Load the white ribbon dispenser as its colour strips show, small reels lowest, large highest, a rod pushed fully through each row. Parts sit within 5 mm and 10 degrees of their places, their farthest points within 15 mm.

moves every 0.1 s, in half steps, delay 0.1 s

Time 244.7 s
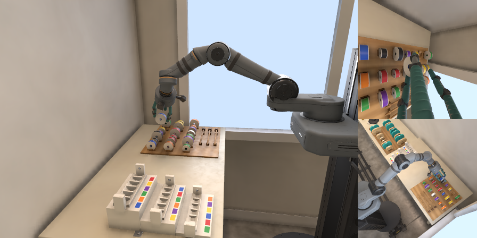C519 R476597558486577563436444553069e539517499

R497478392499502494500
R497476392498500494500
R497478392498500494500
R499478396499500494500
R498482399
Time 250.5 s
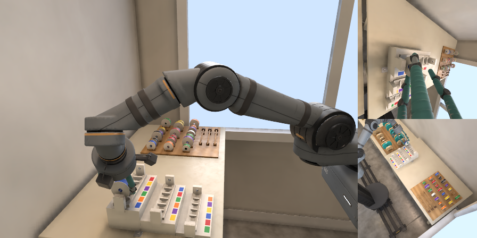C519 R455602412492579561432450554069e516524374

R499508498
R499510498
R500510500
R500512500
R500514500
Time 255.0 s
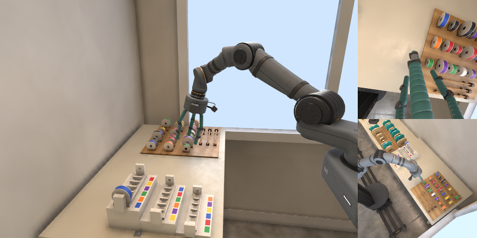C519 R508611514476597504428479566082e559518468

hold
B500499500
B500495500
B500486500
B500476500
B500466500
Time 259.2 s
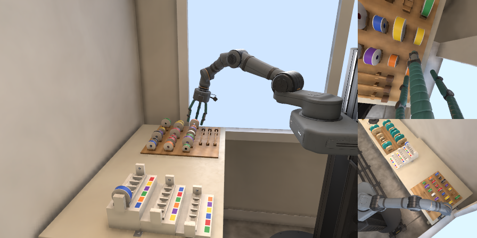C519 R523627615476597505427479565082e574530569

hold
R500500500500500500483
hold
hold
hold
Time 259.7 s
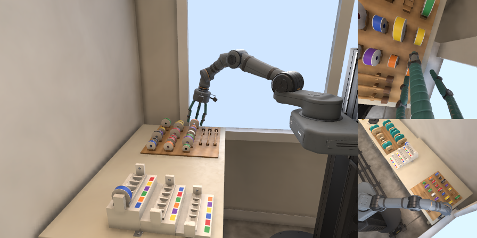C519 R523627615476597505427479565072e574530569

hold
hold
R500500500500500500494
hold
hold
hold
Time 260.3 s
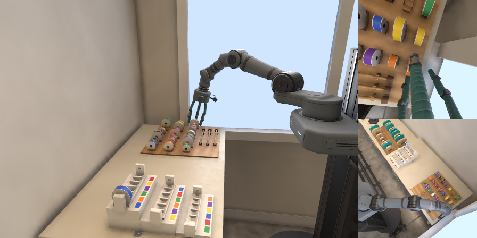C519 R523627615476597505427479565069e574530569

hold
R500480500
R499456498
R498440490
R492436477
R482444447500500500500
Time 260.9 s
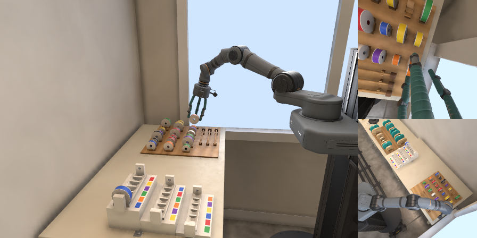C519 R522615613476597505427478565069e575522566

R473456416
R467470399501500502500
R466480395
R468486394499500503500
R468488394499498503500
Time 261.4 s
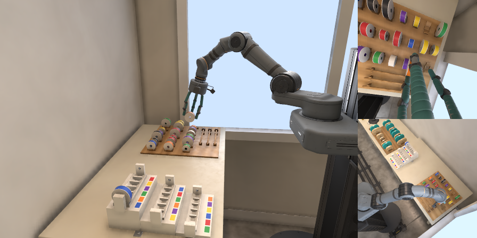C519 R513607587473596506428476565069e571507549

R468488394499500503500
R466488395499500503500
R466488395499500503500
R465488393499498503500
R465488393499498503500
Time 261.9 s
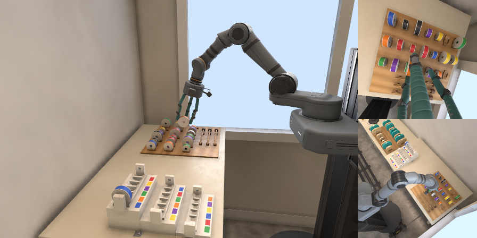C519 R503604558470595506429474565069e567499531

R466488395500500504500
R466488395
R466488395502500504500
R466488395502498504500
R466488395500498504500
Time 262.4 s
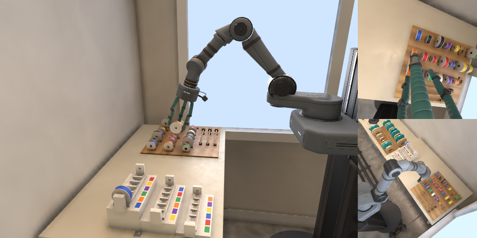C519 R494601529467594507429470564069e563495512

R466488395500500504500
R466488395501500506500
R466488395
R466488395502500504500
R466488395502500506500
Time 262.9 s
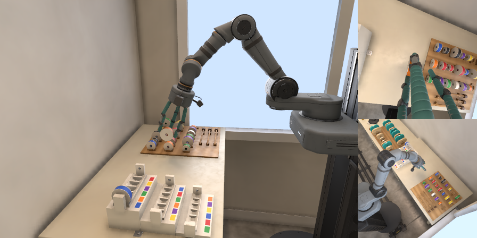C519 R484598500463593507431467564069e559495493

R466488395501500506500
R466488395500500504500
R466488395500500504500
R466488395501500506500
R466488395
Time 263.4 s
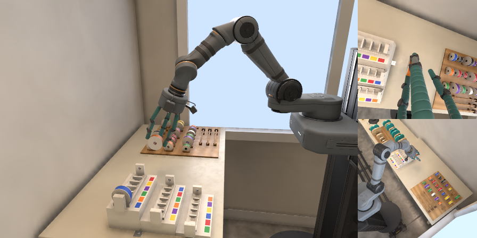C519 R474594472459591508432464564069e555498474

R466488395502498504500
R463488394500498504500
R463488394501500506500
R466490395
R468494400500500504500
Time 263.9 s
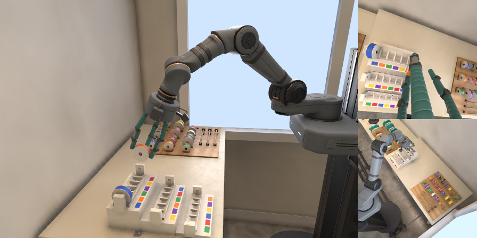C519 R464591443457590509433462564069e549508456

R468498409
R471502423
R478506438500498504500
R484506457
R489502474
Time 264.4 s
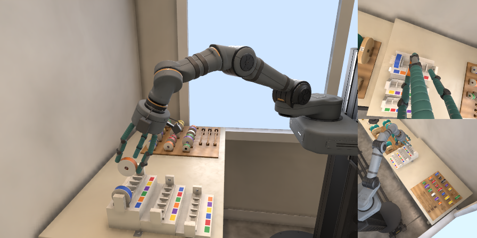C519 R458592424455589509434460564069e544521442

R493500490
R498500494500500500500
hold
hold
hold
